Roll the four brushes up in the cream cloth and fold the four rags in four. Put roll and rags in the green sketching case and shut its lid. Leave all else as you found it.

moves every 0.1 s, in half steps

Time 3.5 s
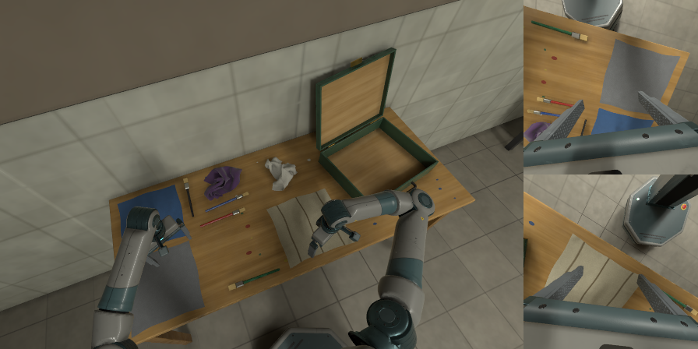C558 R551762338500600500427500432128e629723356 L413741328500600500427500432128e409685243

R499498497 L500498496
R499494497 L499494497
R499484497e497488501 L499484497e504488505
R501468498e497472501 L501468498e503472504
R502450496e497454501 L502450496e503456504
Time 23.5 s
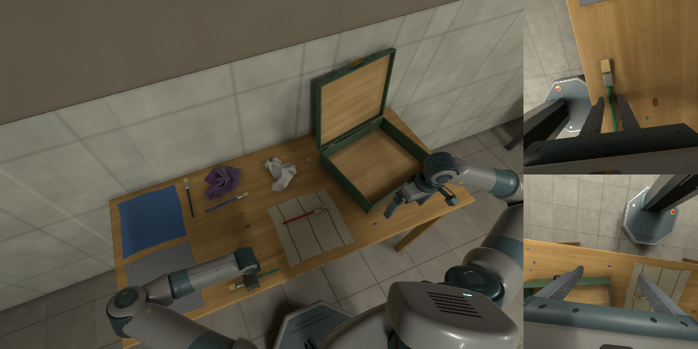C558 R621730356500600500406500465128e700691342 L480786311500600499468501595031e408696272

L501516498
hold
L499502497
hold
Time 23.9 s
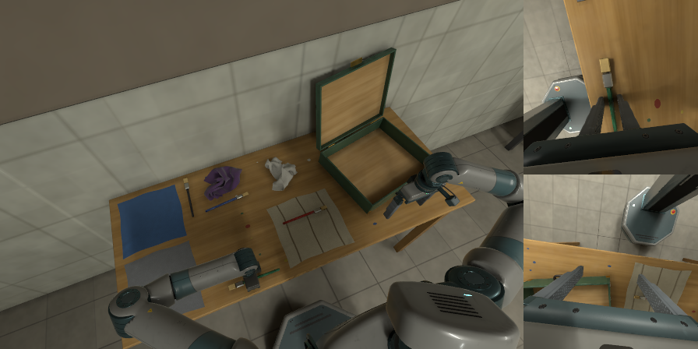C558 R621730356500600500406500465128e700691342 L480789311500600500468501595031e408697273

hold
L501500498500500500493
hold
L501500498500500500493
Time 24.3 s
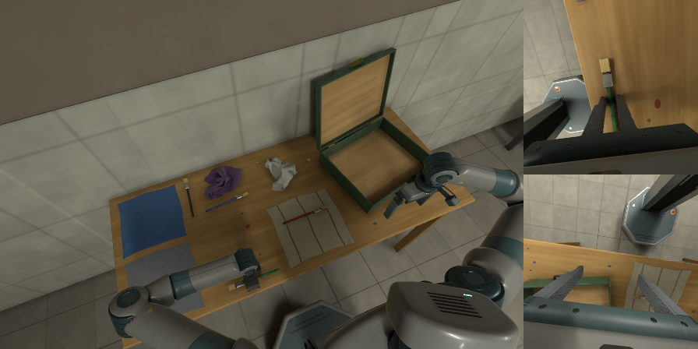C558 R621730356500600500406500465128e700691342 L480789311500600499468501595017e408697273

hold
L499498497500500500493
hold
L499498497500500500496
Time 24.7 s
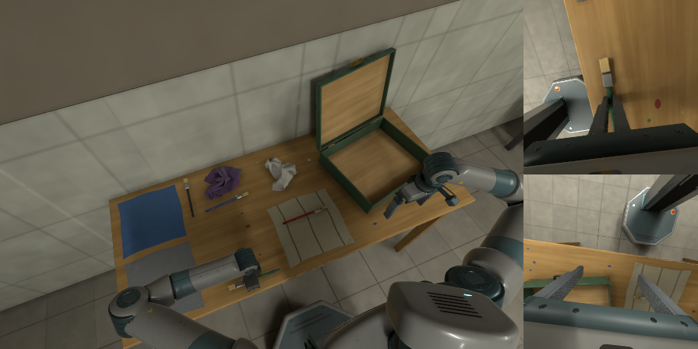C558 R621730356500600500406500465128e700691342 L480789310500600499468501595010e408697273

hold
hold
L500498500500500500504
hold
hold
L499500497
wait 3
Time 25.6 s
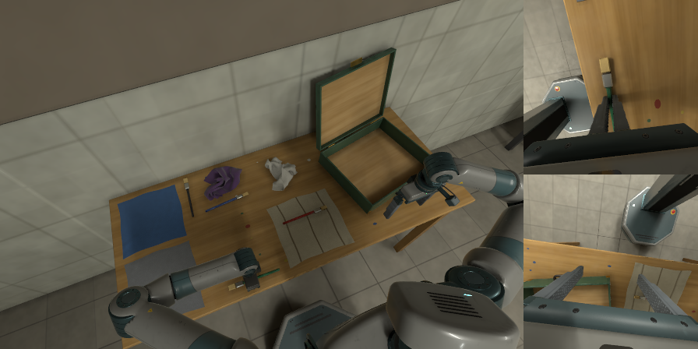C558 R621730356500600500406500465128e700691342 L480789311500600499468501595010e408697273

L500490500
L502478501
L504460505
L508446507
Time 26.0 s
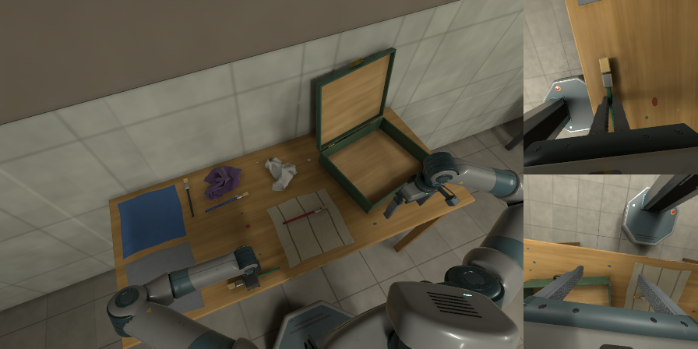C558 R621730356500600500406500465128e700691342 L480785311500600499468501595010e408696273

L512438511
L519440520
L534452537
L553466557
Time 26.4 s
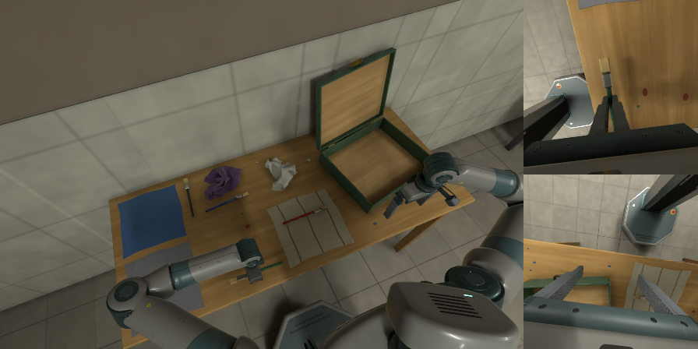C558 R621730356500600500406500465128e700691342 L484776316500600499468501595010e409691277

L571482573500498500500
L582490584e569500611
L586494588
L589494592
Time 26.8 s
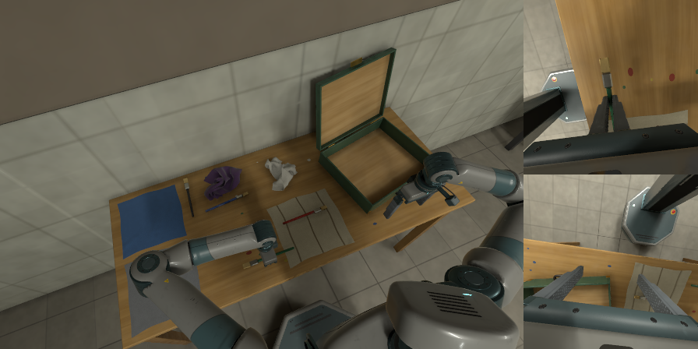C558 R621730357500600500406500465128e700691342 L497774330500600499467501594010e419691295

L590496590503498499500
L590496590
L588498589
L588496589
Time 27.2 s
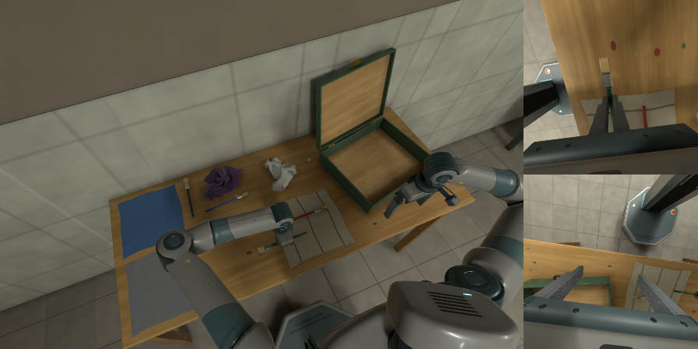C558 R621730356500600500406500465128e700691342 L512774345500600499466501594010e433692311

L589496592
L588496589503498499500e598500570
L588498589e600502564
L583502586503498499500e599504557
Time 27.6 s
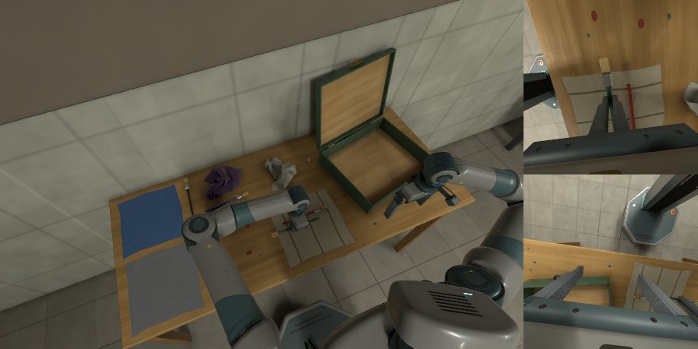C558 R621730356500600500406500465128e700691342 L526774361500600499466501594010e449693323

L575514575e593514547
L563528564e583522536
L548540549e568526526
L534544537
